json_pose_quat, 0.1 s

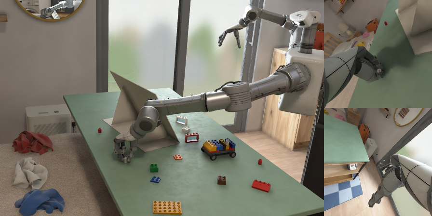R 495 -441 334, 0 0 -100, 100 0 0, 104, tips 9 -10 133, 25 112 135, 7 113 135, -11 113 131. L 641 680 20, 0 0 -100, -98 18 0, 6, tips 17 -40 135, 27 -63 136, 7 -62 135, -11 -44 68. Base. Camera 26 1903 749, 34 -88 -34, -92 -38 6
{"right": {"position": [0.495, -0.441, 0.334], "rotation": [0.000, -0.707, -0.707, 0.000], "gripper": 0.104, "thumb": [0.009, -0.010, 0.133], "index": [0.025, 0.112, 0.135], "middle": [0.007, 0.113, 0.135], "ring": [-0.011, 0.113, 0.131]}, "left": {"position": [0.641, 0.680, 0.020], "rotation": [0.002, 0.640, -0.768, -0.001], "gripper": 0.006, "thumb": [0.017, -0.040, 0.135], "index": [0.027, -0.063, 0.136], "middle": [0.007, -0.062, 0.135], "ring": [-0.011, -0.044, 0.068]}, "base": [0.000, 0.000, 0.000]}

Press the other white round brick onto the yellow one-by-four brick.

{"right": {"rotation": [0.001, -0.707, -0.707, 0.001]}, "left": {"position": [0.641, 0.680, 0.021], "gripper": 0.000, "thumb": [0.018, -0.055, 0.130], "index": [0.024, -0.053, 0.133], "middle": [0.006, -0.057, 0.133], "ring": [-0.011, -0.044, 0.066]}}
